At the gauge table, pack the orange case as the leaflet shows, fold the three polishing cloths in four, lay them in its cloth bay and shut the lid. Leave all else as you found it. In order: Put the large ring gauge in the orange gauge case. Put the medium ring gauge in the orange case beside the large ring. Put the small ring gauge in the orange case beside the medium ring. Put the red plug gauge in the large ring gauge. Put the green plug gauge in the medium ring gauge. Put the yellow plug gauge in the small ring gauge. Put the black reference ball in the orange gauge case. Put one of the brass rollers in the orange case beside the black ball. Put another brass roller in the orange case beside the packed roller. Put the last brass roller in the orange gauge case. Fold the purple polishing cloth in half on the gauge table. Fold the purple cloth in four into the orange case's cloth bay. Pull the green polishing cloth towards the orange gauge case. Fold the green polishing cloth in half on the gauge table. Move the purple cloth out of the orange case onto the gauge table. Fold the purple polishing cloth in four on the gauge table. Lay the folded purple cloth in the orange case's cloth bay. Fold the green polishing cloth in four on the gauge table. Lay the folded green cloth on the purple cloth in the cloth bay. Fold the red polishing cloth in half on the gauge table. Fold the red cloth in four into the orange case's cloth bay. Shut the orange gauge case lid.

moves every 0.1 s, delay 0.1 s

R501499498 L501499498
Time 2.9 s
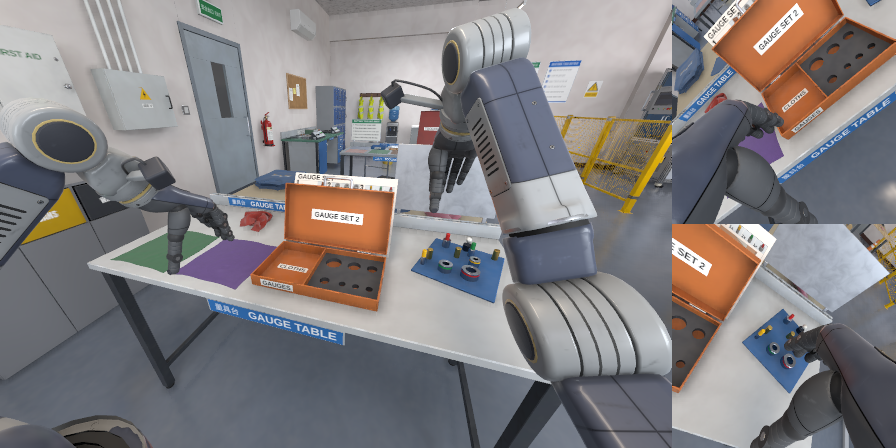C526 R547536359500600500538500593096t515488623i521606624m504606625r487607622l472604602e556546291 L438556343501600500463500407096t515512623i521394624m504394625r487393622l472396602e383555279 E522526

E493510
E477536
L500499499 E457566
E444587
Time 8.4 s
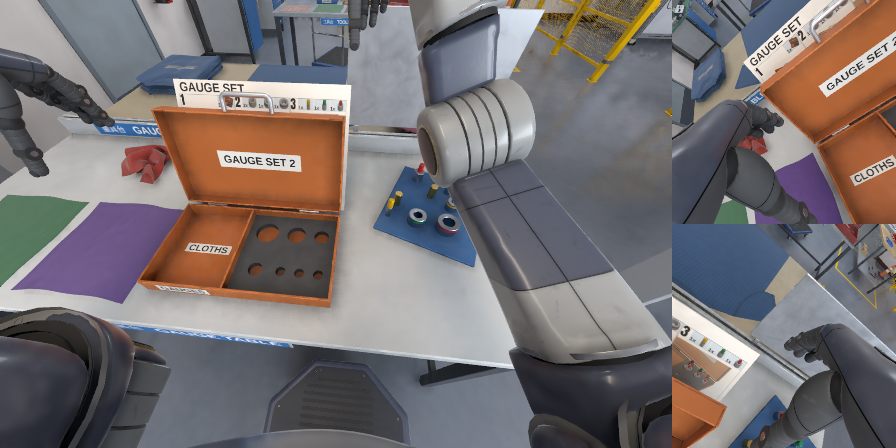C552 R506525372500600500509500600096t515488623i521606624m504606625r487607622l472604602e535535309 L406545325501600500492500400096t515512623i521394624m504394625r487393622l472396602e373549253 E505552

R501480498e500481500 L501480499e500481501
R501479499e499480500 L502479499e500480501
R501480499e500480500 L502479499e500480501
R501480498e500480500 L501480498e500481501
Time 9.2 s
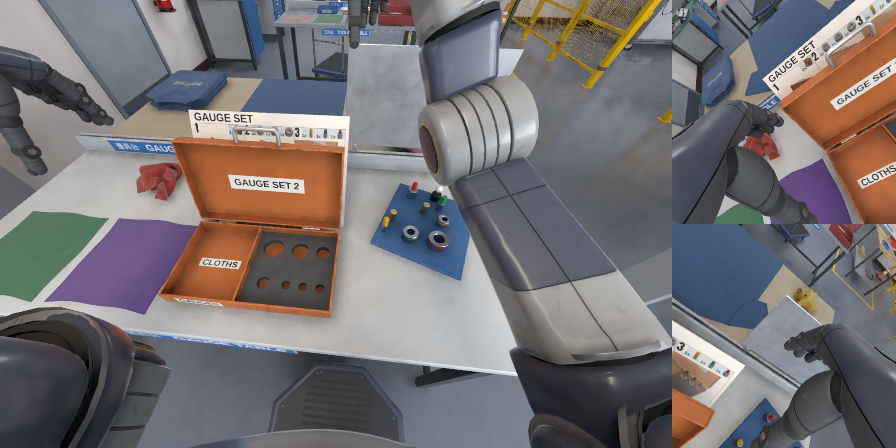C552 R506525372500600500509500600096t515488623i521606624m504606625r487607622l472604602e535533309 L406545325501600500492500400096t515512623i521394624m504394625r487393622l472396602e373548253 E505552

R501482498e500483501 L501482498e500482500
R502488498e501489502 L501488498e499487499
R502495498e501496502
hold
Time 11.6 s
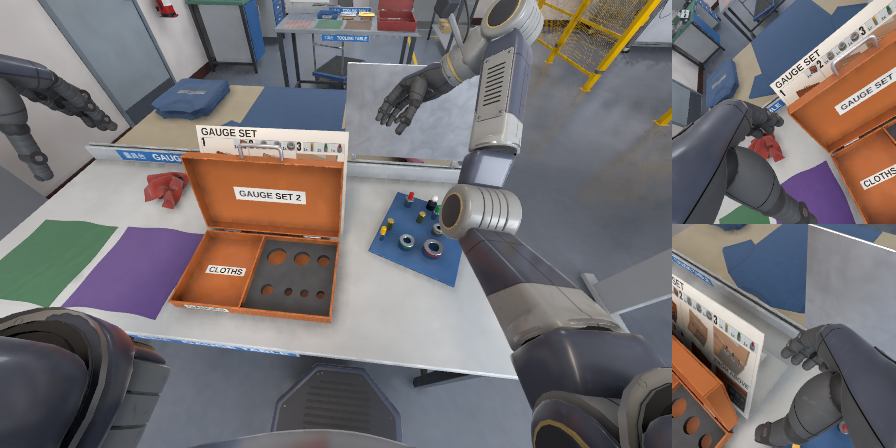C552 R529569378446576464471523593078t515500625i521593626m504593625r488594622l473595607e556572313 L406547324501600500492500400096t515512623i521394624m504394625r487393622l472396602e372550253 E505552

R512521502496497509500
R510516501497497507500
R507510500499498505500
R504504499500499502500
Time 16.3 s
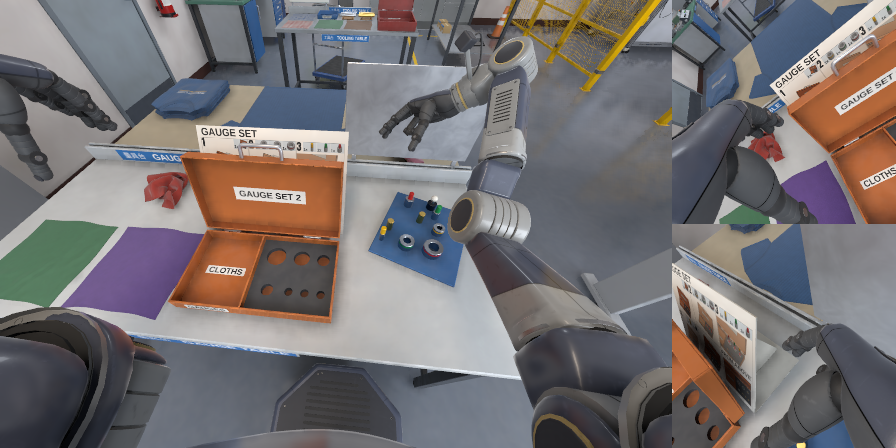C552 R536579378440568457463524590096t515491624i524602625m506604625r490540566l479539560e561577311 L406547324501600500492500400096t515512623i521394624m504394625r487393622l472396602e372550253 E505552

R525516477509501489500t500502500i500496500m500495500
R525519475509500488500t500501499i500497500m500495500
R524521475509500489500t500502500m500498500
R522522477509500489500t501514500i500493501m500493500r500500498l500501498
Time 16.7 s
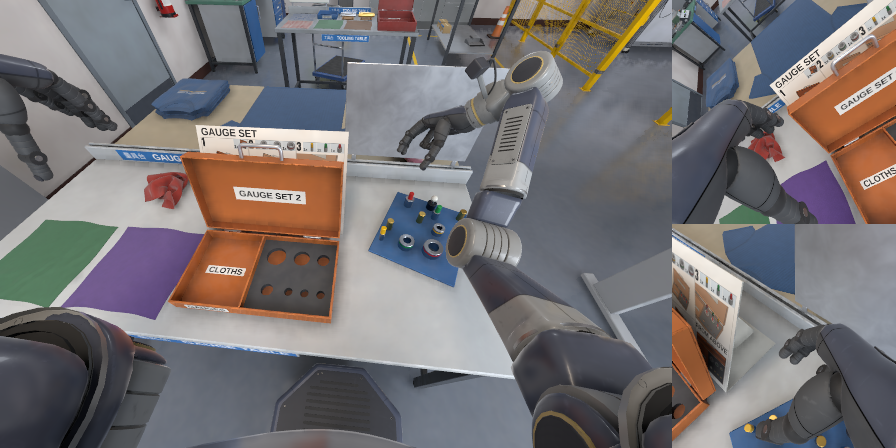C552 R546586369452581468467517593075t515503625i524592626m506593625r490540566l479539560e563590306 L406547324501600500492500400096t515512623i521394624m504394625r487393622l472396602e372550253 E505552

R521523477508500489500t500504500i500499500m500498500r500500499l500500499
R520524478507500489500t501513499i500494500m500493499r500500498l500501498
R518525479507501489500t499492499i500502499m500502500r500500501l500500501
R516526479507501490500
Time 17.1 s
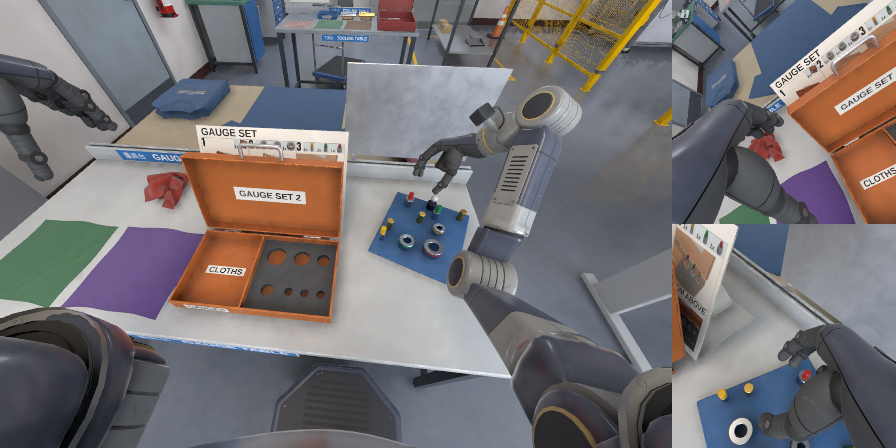C552 R557599359468593481471510595058t516514625i523586626m506586625r490540565l478539558e566607294 L406547324501600500492500400096t515512623i521394624m504394625r487393622l472396602e372550253 E505552

R515527479506501490500
R513528480505501490500t500496500i500502500
R511529480505501490500
R510531481506501491500
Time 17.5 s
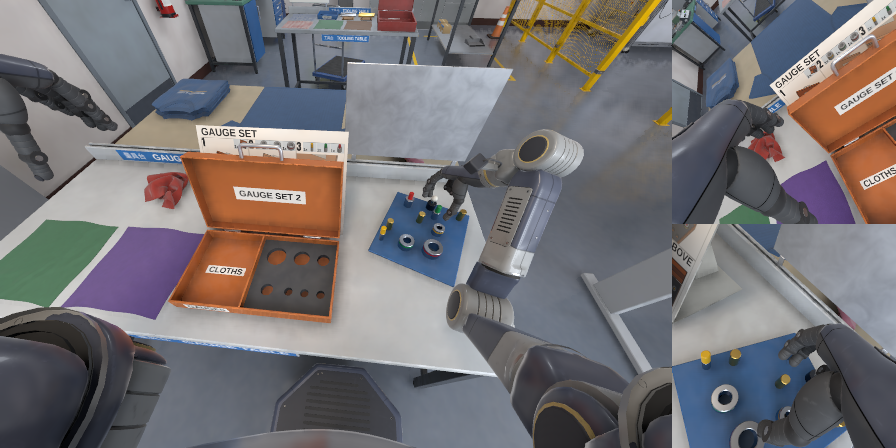C552 R563610352481598489473506596070t514504624i524589625m506590625r490540566l478539560e566616285 L406547324501600500492500400096t515512623i521394624m504394625r487393622l472396602e372550253 E505552

R509533482505501491500
R507531484504501492500
R505527486503501494500
R504521489502501495500
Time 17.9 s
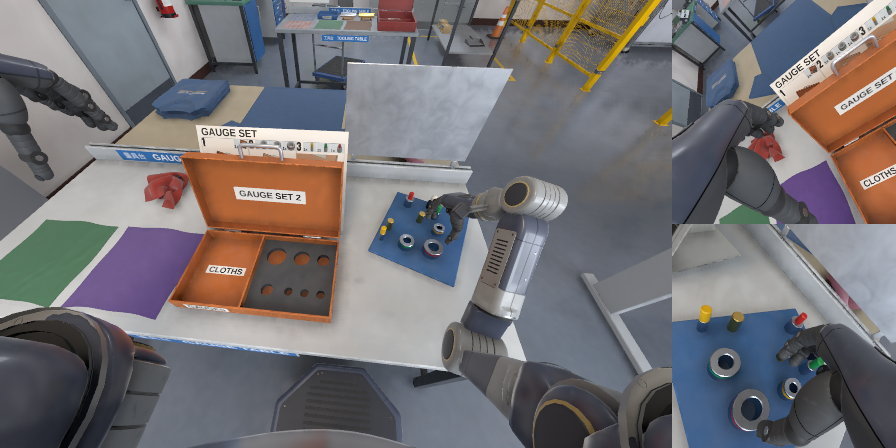C552 R567624344495600497475502597071t515504624i524590625m506590625r490540566l478539560e563625269 L406547325501600500492500400096t515512623i521394624m504394625r487393622l472396602e372550253 E505552

R503515493502500497500
R502507496501500498500
hold
hold
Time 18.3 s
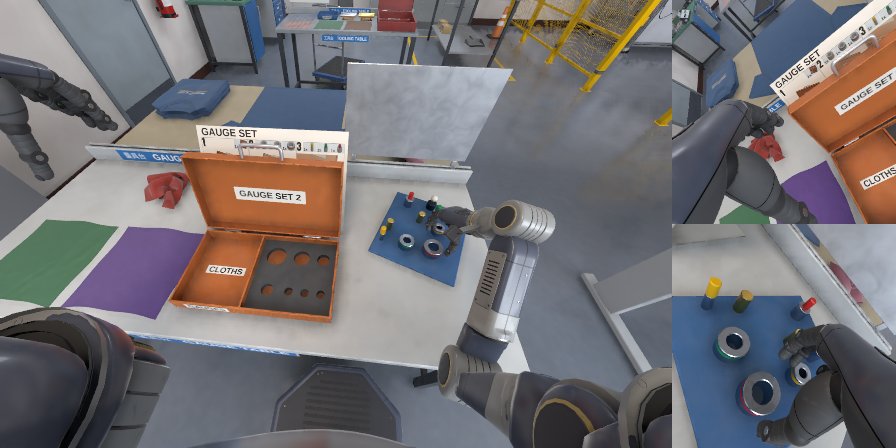C552 R568631341500600500476500597071t515504624i524590625m506590625r490540566l478539560e560629261 L406547325501600500492500400096t515512623i521394624m504394625r487393622l472396602e372550253 E505552

hold
hold
R500500500
hold
hold
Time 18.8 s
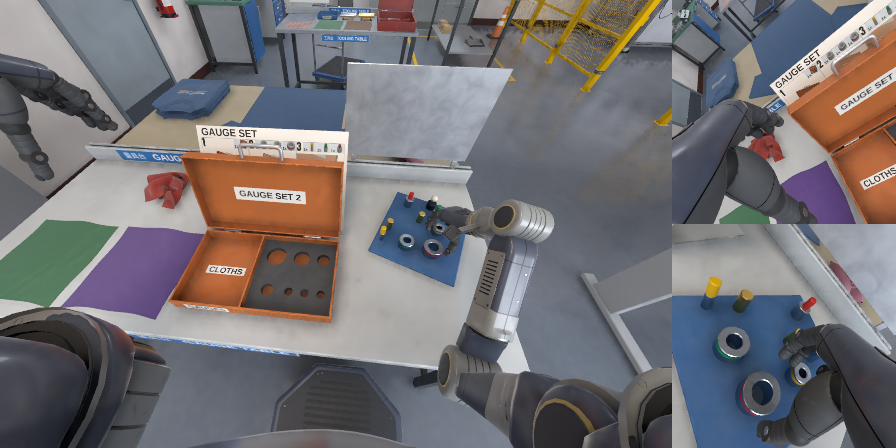C552 R568631342500600500476501597071t515504624i524590625m506590625r490540566l478539560e560629262 L406547325501600500492500400096t515512623i521394624m504394625r487393622l472396602e372550253 E505552

hold
R500503499
R500507499
R501510499
R501512499
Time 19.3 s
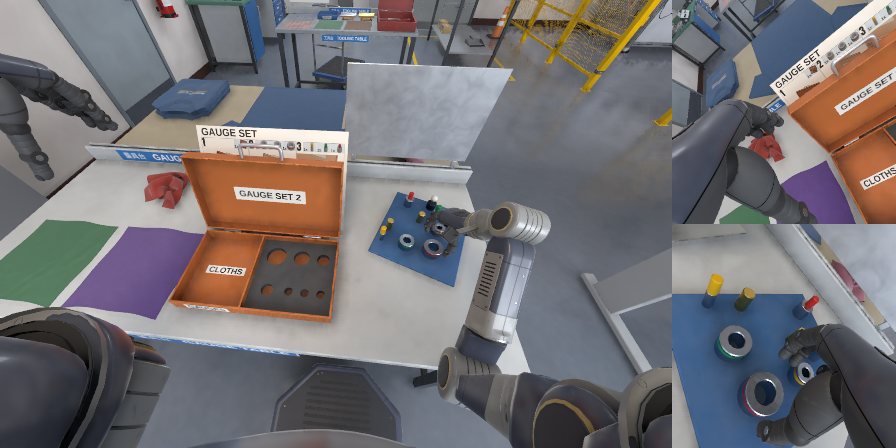C552 R568634342500600499476501597071t515504624i524590625m506590625r490540566l478539560e559629260 L406547325501600500492500400096t515512623i521394624m504394625r487393622l472396602e372550253 E505552

R501512499501500501500
R501512498
R501511498
R500510499
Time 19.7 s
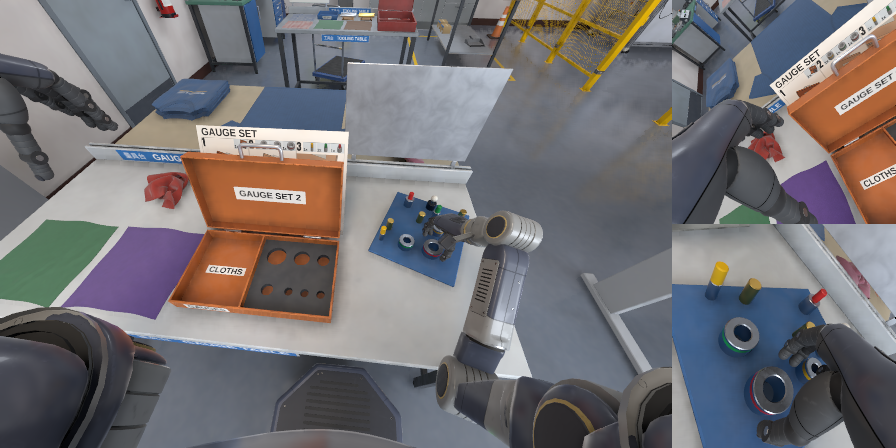C552 R568639341499600500476500597071t515504624i524590625m506590625r490540566l478539560e558630257 L406547325501600500492500400096t515512623i521394624m504394625r487393622l472396602e372550253 E505552

R500508500
R500505500
R501502499
hold
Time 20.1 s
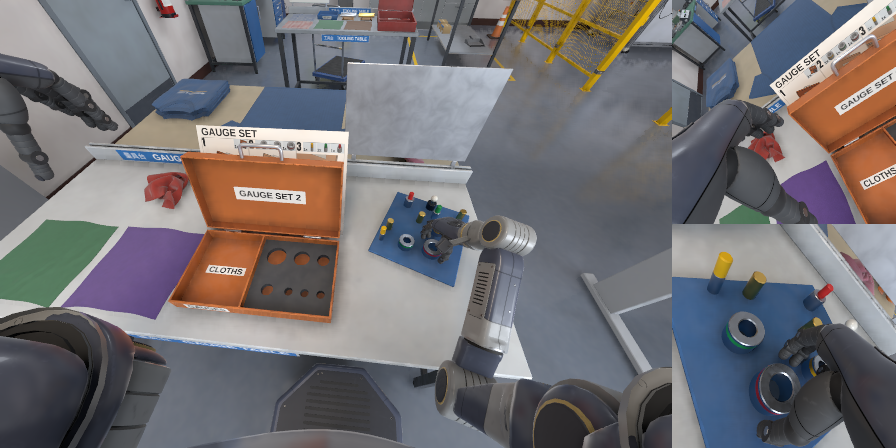C552 R568642342500600500476500597071t515504624i524590625m506590625r490540566l478539560e558631255 L406547325501600500492500400096t515512623i521394624m504394625r487393622l472396602e372550253 E505552

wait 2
Rt500509500i500492500m500492500
Rt500513500i500488500m500488500
Rt500512500i500488500m500488500
Rt500511500i500488500m500488500
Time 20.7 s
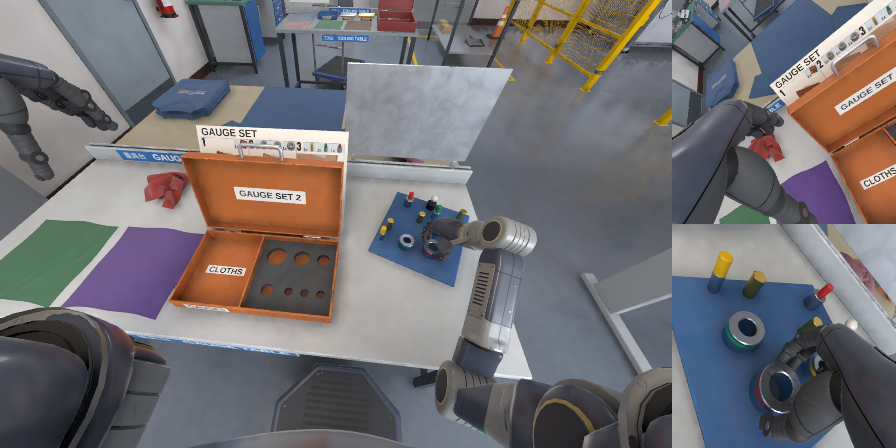C552 R568642342500600500476500597053t515513624i524581625m506581626r490540566l478539560e558631255 L406547325501600500492500400096t515512623i521394624m504394625r487393622l472396602e372550253 E505552

Rt501500500i500500499m500500499
Rt501508499i500497500m500497499r500500499l501500498
Rt501518497i499494499m500494498r500500497
Rt501523496i499490499m500490498l501500497
Rt501521496r500500497
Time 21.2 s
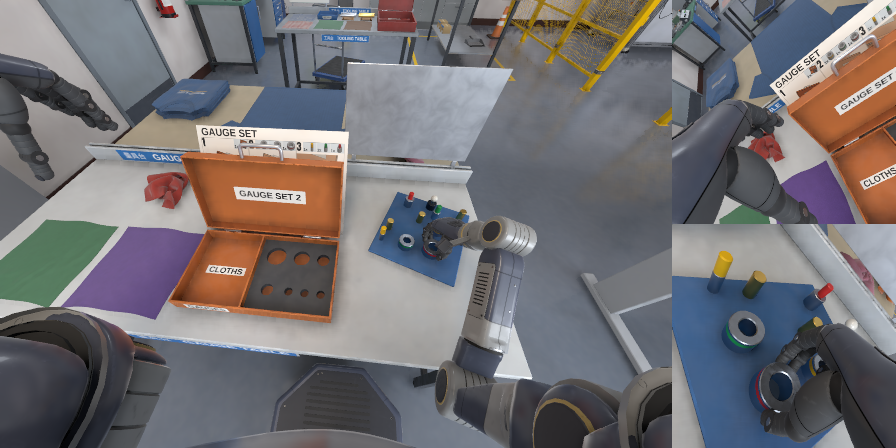C552 R568642342500600500476500597048t515515624i524578625m506578625r490540565l479539558e558631255 L406547325501600500492500400096t515512623i521394624m504394625r487393622l472396602e372550253 E505552

Rt502523495i499487498m500487497r500500497l501500497
hold
Rr500500497l500500498
Ri498487498r500500497l500500498
hold
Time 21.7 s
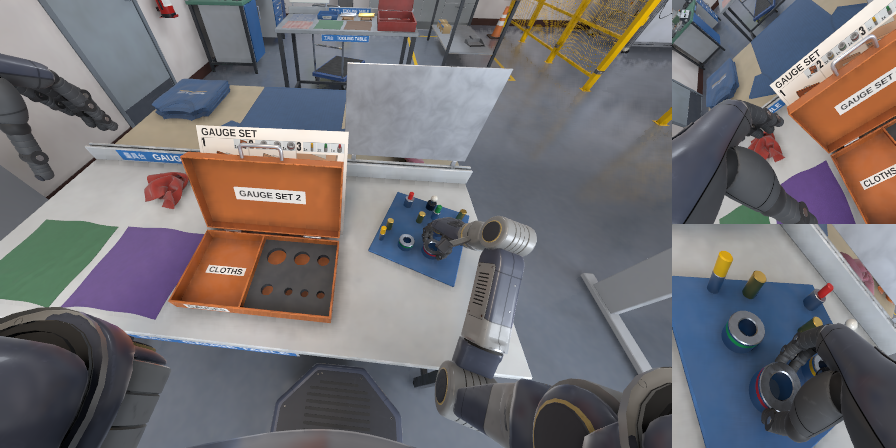C552 R568642342500600500476500597047t515516624i524578625m506578625r490540560l479539555e557631255 L406547325501600500492500400096t515512623i521394624m504394625r487393622l472396602e372550253 E505552

Rr500501497l500501498
hold
hold
Rt502524495r500501499l500501499
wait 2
R500489499r499501499l500501499
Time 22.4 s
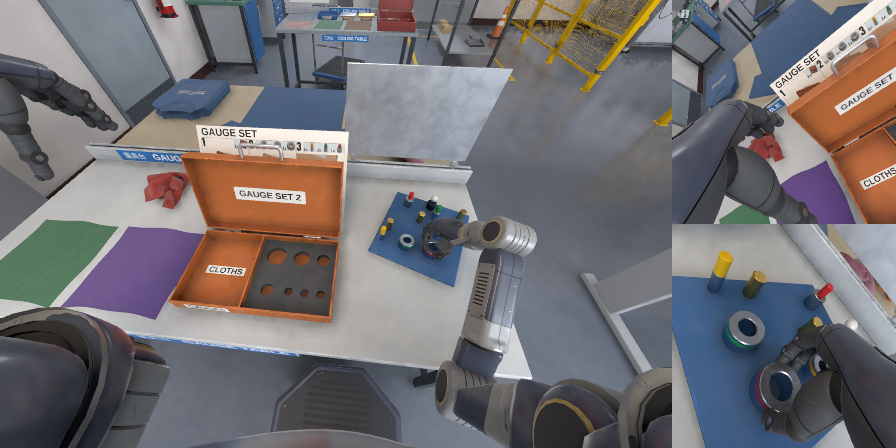C552 R568642342500600500476500597047t515516624i524577625m506577625r490541557l478541552e558631255 L406547325501600500492500400096t515512623i521394624m504394625r487393622l472396602e372550253 E505552

R499478498
R497472497
R493473495
R483477491
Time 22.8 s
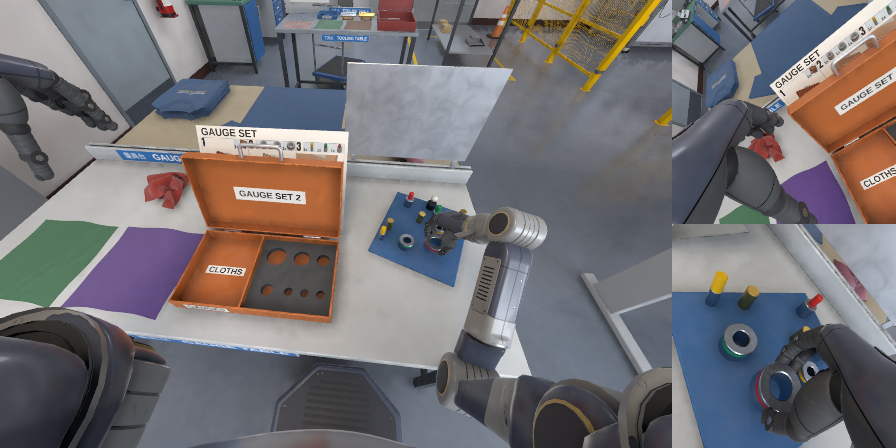C552 R567633341500600500476500597047t515516624i524577625m506577625r490542556l478542551e559630258 L406547325501600500492500400096t515512623i521394624m504394625r487393622l472396602e372550253 E505552

R472482487500499500500
R463487485
R457490484500499500500
R455492485500498500500
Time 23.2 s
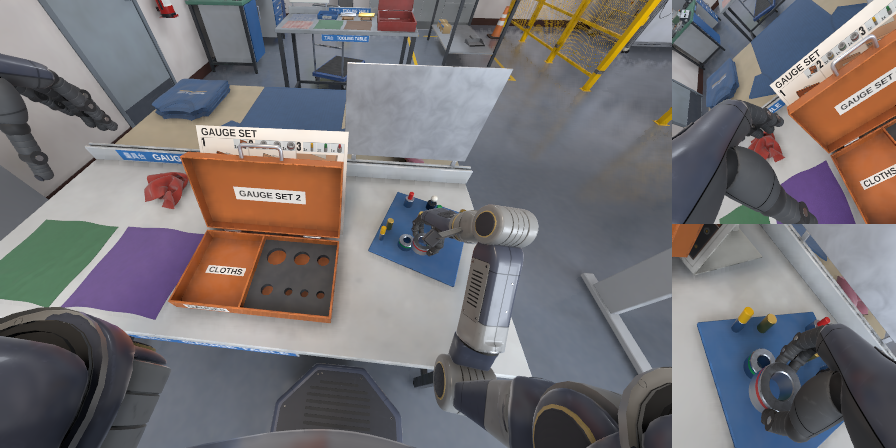C552 R553626335500600500475500597047t515516624i524577625m506577625r490542556l478542551e557630258 L406547325501600500492500400096t515512623i521394624m504394625r487393622l472396602e372550253 E505552

R456494487
R460496490499499500500 L501499499
R462498493500499500500
R462499494500498501500
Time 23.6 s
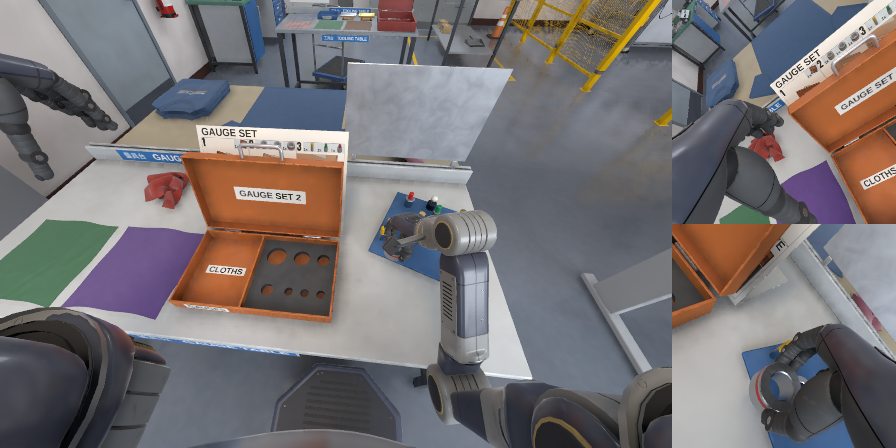C552 R532625330501600500473500596047t515516624i524577625m506577625r490542556l478542551e554630257 L406547325501600500492500400096t515512623i521394624m504394625r487393622l472396602e372550253 E505552

R462499494
R461499495500499500500
R460499496500498500500
R461499496
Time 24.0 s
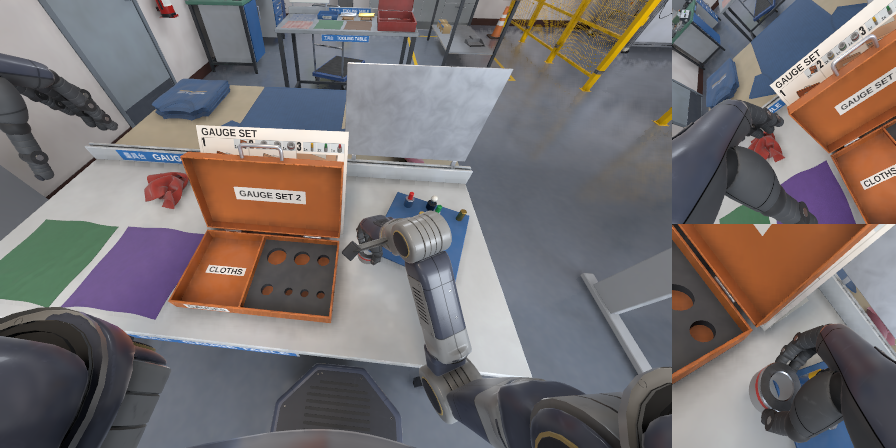C552 R516625329500600500471501596047t515516624i524577625m506577625r490542556l478542551e552630259 L406547325501600500492500400096t515512623i521394624m504394625r487393622l472396602e372550253 E505552

R461499497501499501500
R461499498
R461499499500499500500
R461500500
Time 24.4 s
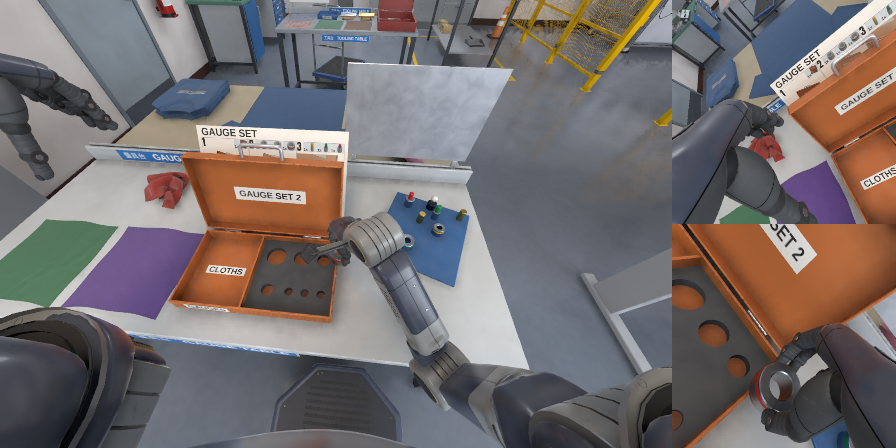C552 R498625328500600500469500595047t515516624i524577625m506577625r490542556l478542551e548628264 L406547325501600500492500400096t515512623i521394624m504394625r487393622l472396602e373550253 E505552

R461500502500499501500
R462500503
R462500505
R460502508
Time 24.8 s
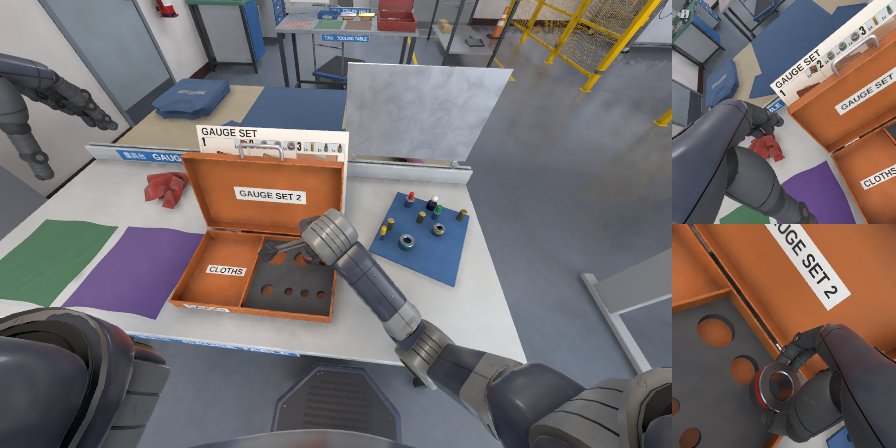C552 R481626329500600499468500595047t515516624i524577625m506577625r490542556l478542551e542625271 L406547325501600500492500400096t515512623i521394624m504394625r487393622l472396602e373550253 E505552

R458503510
R459506510
R464509509
R475511507
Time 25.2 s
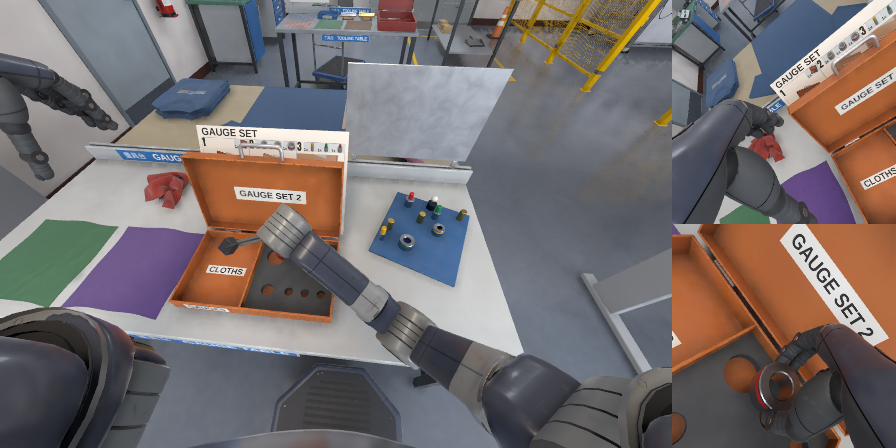C552 R462629334500600499468501595047t515516624i524577625m506577625r490542556l478542551e532619278 L406547325501600500492500400096t515512623i521394624m504394625r487393622l472396602e373550253 E505552

R486513504
R494514502
R498513500
R500507499
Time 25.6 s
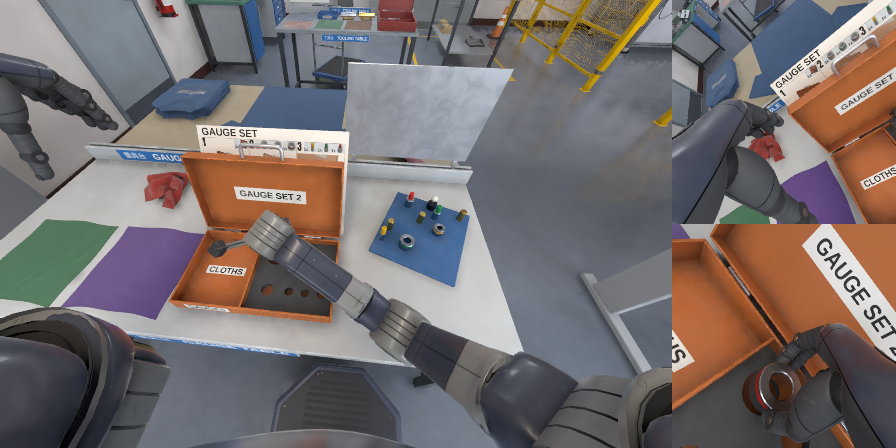C552 R456636336500600500468500595047t515516624i524577625m506577625r490542556l478542551e529617279 L406547325501600500492500400096t515512623i521394624m504394625r487393622l472396602e373550253 E505552

hold
hold
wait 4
R502497499
hold
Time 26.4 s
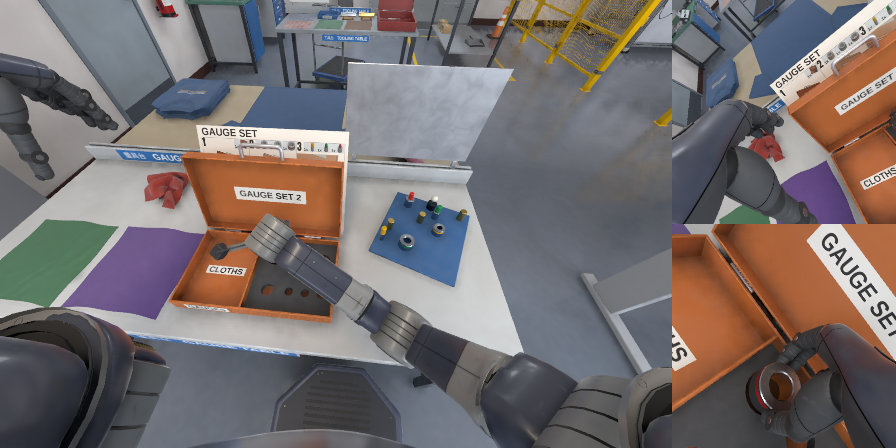C552 R456637336500600500468500595047t515516624i524577625m506577625r490542556l478542551e529618278 L406547325501600500492500400096t515512623i521394624m504394625r487393622l472396602e373550253 E505552

hold
hold
R501499499
R500501500
R500502500
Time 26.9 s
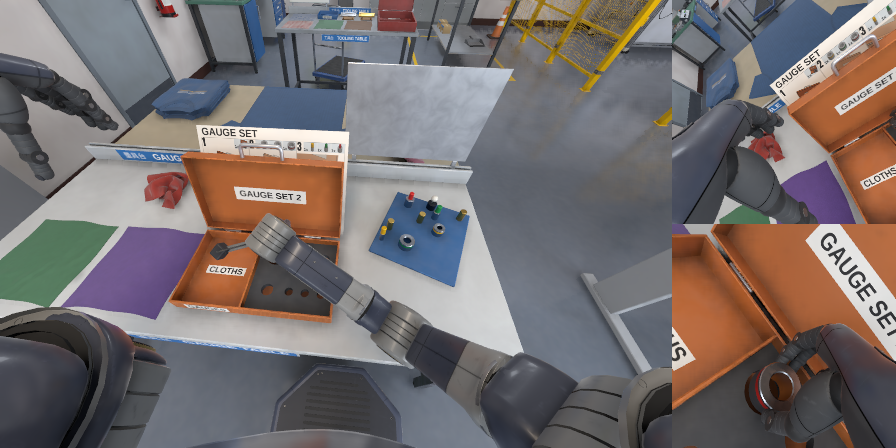C552 R456637336500600500468500595047t515516624i524577625m506577625r490542556l478542551e530618278 L406547325501600500492500400096t515512623i521394624m504394625r487393622l472396602e373550253 E505552

R501501499
R501501498
R501501499
R501501499
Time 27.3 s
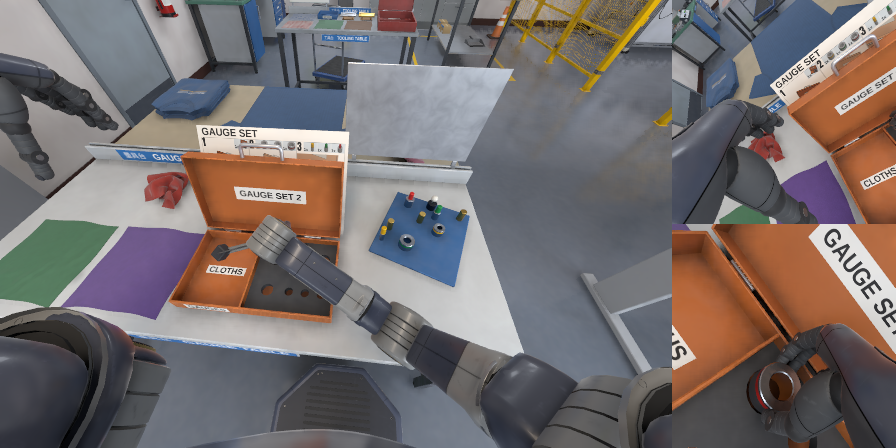C552 R456638336499600500468500595047t515516624i524577625m506577625r490542556l478542551e530618278 L406547325501600500492500400096t515512623i521394624m504394625r487393622l472396602e373550253 E505552

R501501499
R501502499
R501502499
R501501499
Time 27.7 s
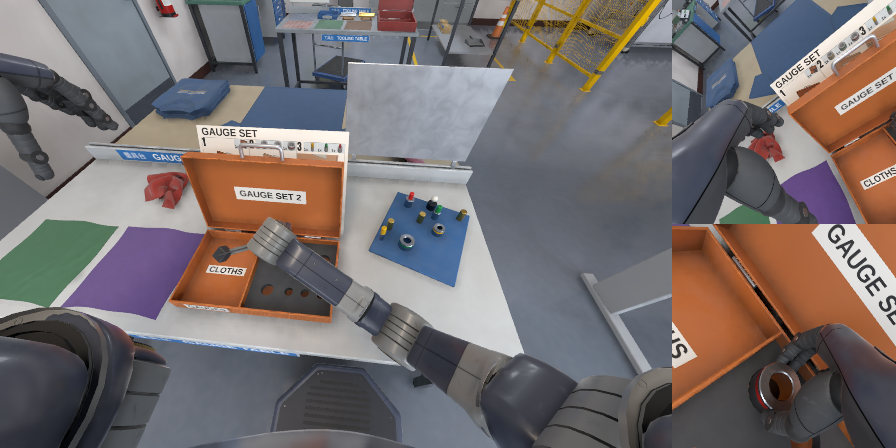C552 R456640336500600500468500595047t515516624i524577625m506577625r490542556l478542551e530618277 L406547325501600500492500400096t515512623i521394624m504394625r487393622l472396602e373550253 E505552

R501501499
R501501499
R501501499
R501501499
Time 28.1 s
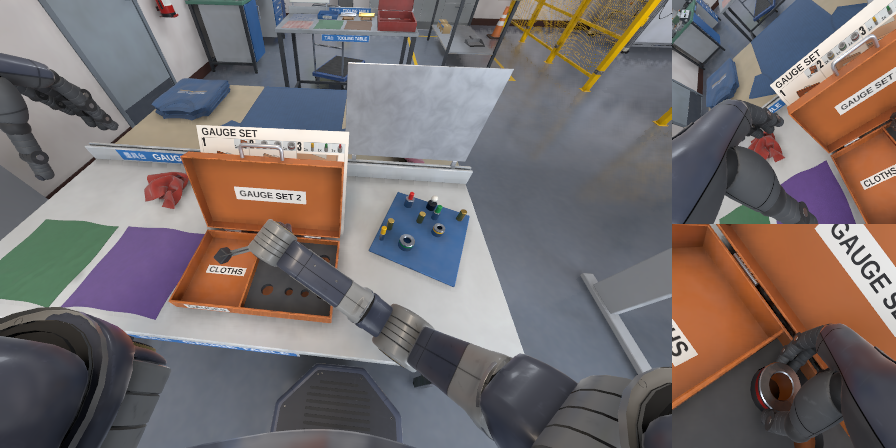C552 R456641336499600500468500595047t515516624i524577625m506577625r490542556l478542551e530619277 L406547325501600500492500400096t515512623i521394624m504394625r487393622l472396602e373550253 E505552

R501502499
hold
R501501499m500489498r500501500
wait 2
Rt501512498i499494499m500495499
Rt500501500i500500501m500499500r500499500
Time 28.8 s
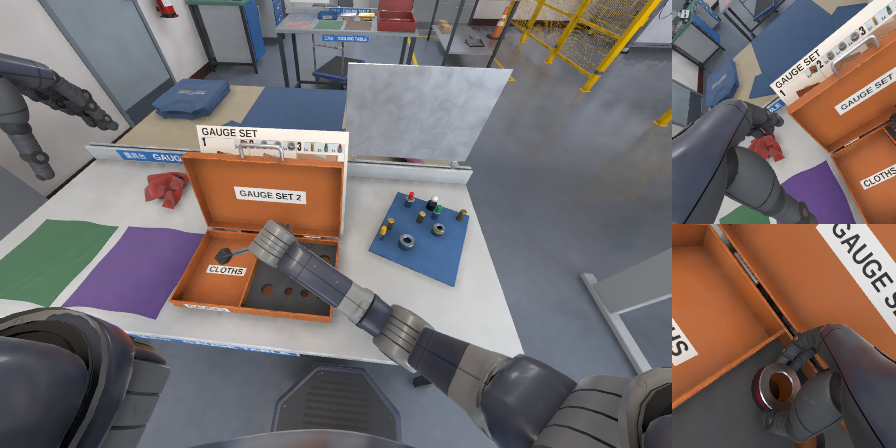C552 R456642336499600500468500595046t515516624i524577625m506577625r490543556l478542551e530619277 L406547325501600500492500400096t515512623i521394624m504394625r487393622l472396602e373550253 E505552

R501500499t500499500i500502500m500502500
Rt500498500i500503500m500503500
Rt500498500i500504500m500504500
Ri500503500
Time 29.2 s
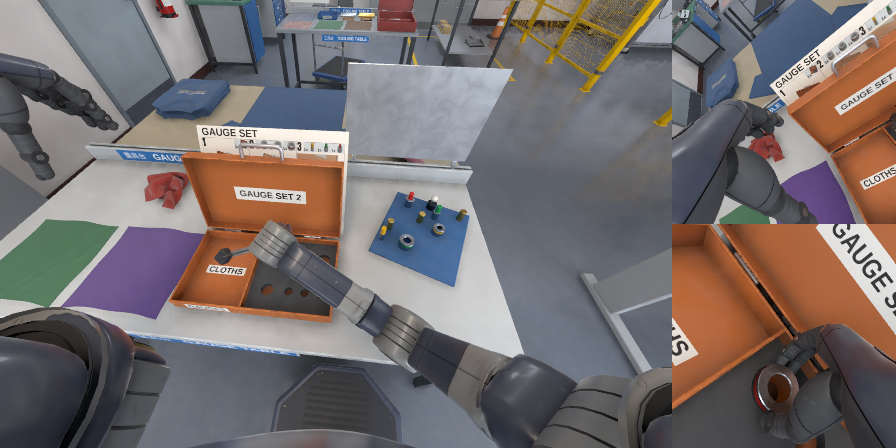C552 R456642336499600500468500595051t515513624i524579626m506578625r490542556l478542551e530619277 L406547325501600500492500400096t515512623i521394624m504394625r487393622l472396602e373550253 E505552

Ri500503500m500504500
Rm500504500
Ri500502500m500504500
Ri500502500
R501498499m500504501
R501489499
R502479499i500499500m500504501
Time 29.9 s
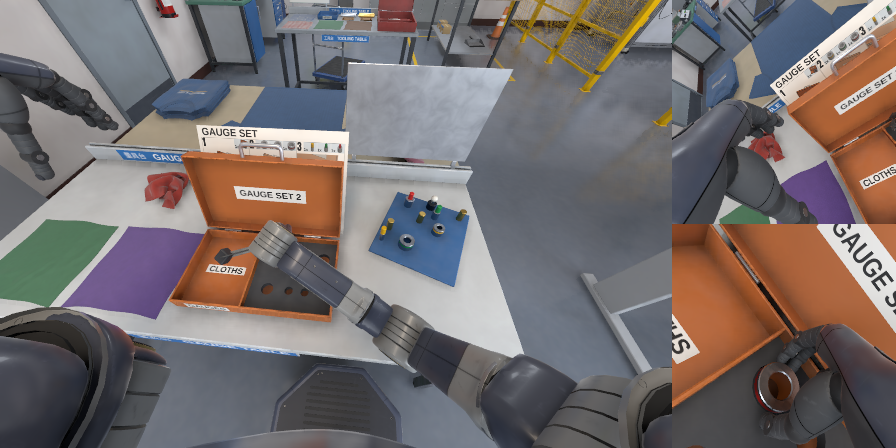C552 R456642336500600500468500595056t515511624i524583626m506581625r490542556l478542551e530619277 L406547325501600500492500400096t515512623i521394624m504394625r487393622l472396602e373550253 E505552

R507476496m500500499r500500502l500499501
R514479493500501499500m500498499r500500504l500498504e504499505
R528484491500502499500t500501500i500499500r500497504l501497504
R540488489500503500500r500499506l501499505
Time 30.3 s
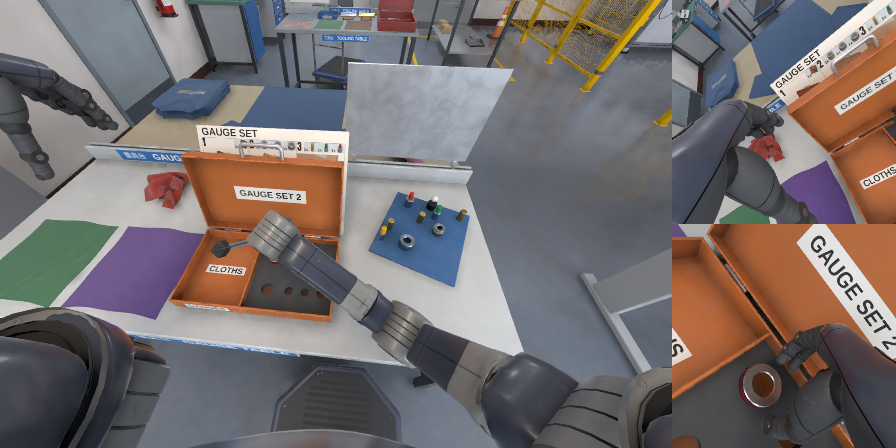C552 R459633335500600500469500595057t515511624i524582626m506583625r490542558l478541552e531618279 L406547325501600500492500400096t515512623i521394624m504394625r487393622l472396602e373550253 E505552

R546492487500504500500r500500504
R547494487500504499500r500500504l500500503
R545496490500504499500r500500502
R543498493500504499500r500500502l500500502
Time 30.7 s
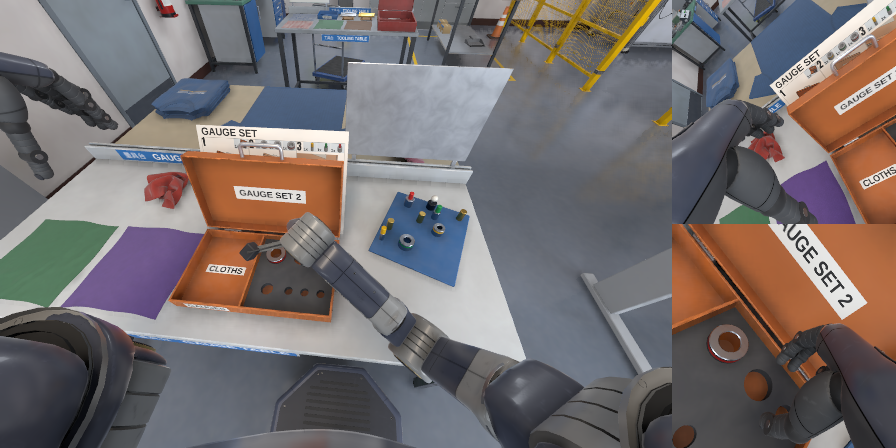C552 R478628330500600500474500597055t515512624i524581626m506582625r490541563l478540557e539624273 L406547325501600500492500400096t515512623i521394624m504394625r487393622l472396602e373550253 E505552

R543499496499504499500r500500502
R543498498499504500500l501500501
R543498500500504500500
R544499502500504499500
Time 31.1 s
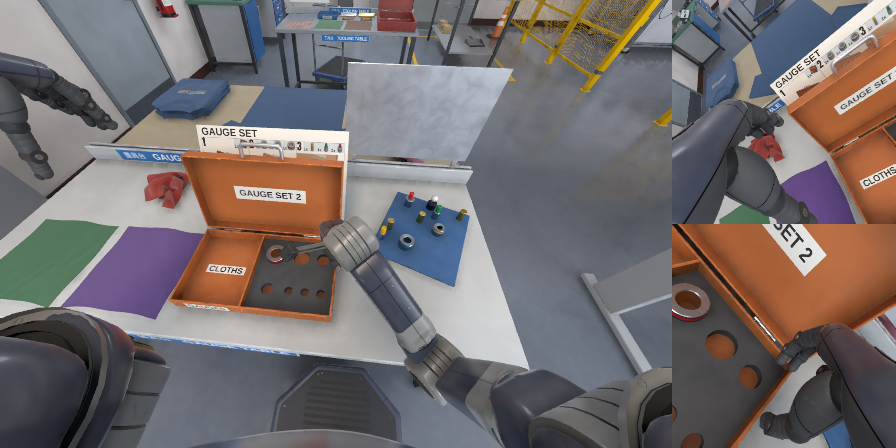C552 R497628328500600500480500598055t515512624i524581626m506582625r490540566l478540559e547628265 L406547325501600500492500400096t515512623i521394624m504394625r487393622l472396602e373550253 E505552

R543499504500504499500
R542499505500505500500
R541499506500505500500
R540499508500504500500
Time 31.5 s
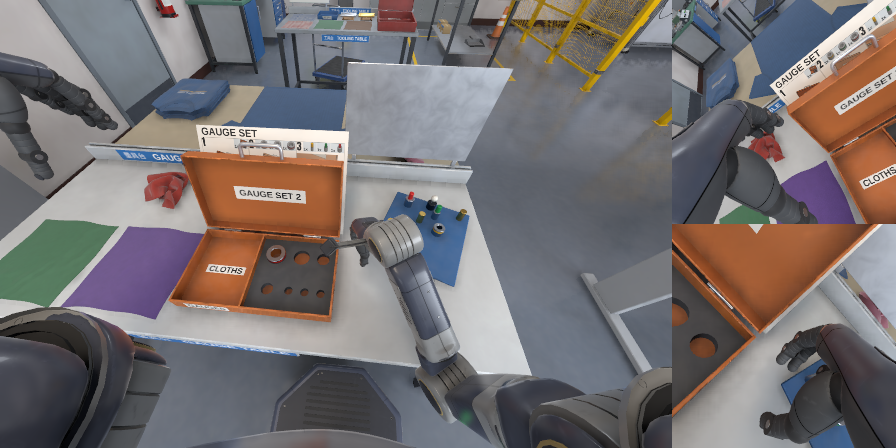C552 R516627330500600500487500599055t515512624i524581626m506582625r490540566l479539559e551630259 L406547325501600500492500400096t515512623i521394624m504394625r487393622l472396602e373550253 E505552

R540500510500504500500
R541501514500505500500
R542504520500506500500
R542506524500506499500
